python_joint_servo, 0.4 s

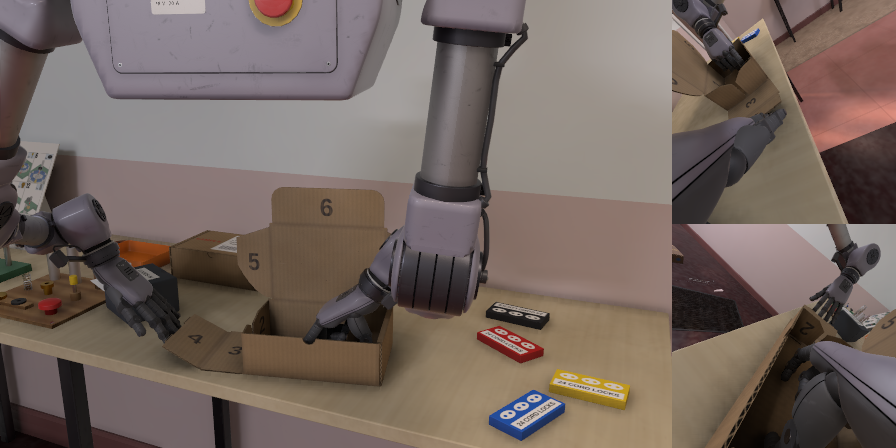R joints -4 -6 77 -148 75 81, 331 -22 10, 0 0 -100, 1 100 0, 40, tips 14 9 117, 24 85 118, 5 43 74, -11 40 66, -27 38 60. L joints -1 33 66 -120 77 69, 344 382 23, 0 22 -98, 0 98 22, 29, tips 57 -104 74, 30 -143 97, 5 -153 103, -20 -145 98, -45 -123 84. Torso joints 587. Base. Camera -650 -213 533, 94 19 -27, 19 -98 -1
right.servo_j([-0.068, -0.106, 1.341, -2.580, 1.316, 1.415])
right.gripper.move(0.040)
right.move_thumb(0.014, 0.009, 0.117)
right.move_index(0.024, 0.085, 0.118)
right.move_middle(0.005, 0.043, 0.074)
right.move_ring(-0.011, 0.040, 0.066)
right.move_little(-0.027, 0.038, 0.060)
left.servo_j([-0.013, 0.581, 1.158, -2.091, 1.346, 1.210])
left.gripper.move(0.029)
left.move_thumb(0.057, -0.104, 0.074)
left.move_index(0.030, -0.143, 0.097)
left.move_middle(0.005, -0.153, 0.103)
left.move_ring(-0.020, -0.145, 0.098)
left.move_little(-0.045, -0.123, 0.084)
torso.move(0.587)
base.move(0.000, 0.000, 0.000)

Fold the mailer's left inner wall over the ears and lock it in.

right.servo_j([-0.071, -0.104, 1.308, -2.576, 1.284, 1.398])
right.move_thumb(0.017, 0.010, 0.118)
right.move_index(0.024, 0.086, 0.119)
right.move_middle(0.005, 0.043, 0.075)
left.servo_j([-0.024, 0.512, 1.194, -2.103, 1.352, 1.238])
left.move_thumb(0.054, -0.104, 0.074)
left.move_index(0.030, -0.142, 0.097)
left.move_middle(0.005, -0.153, 0.102)
left.move_little(-0.044, -0.124, 0.084)
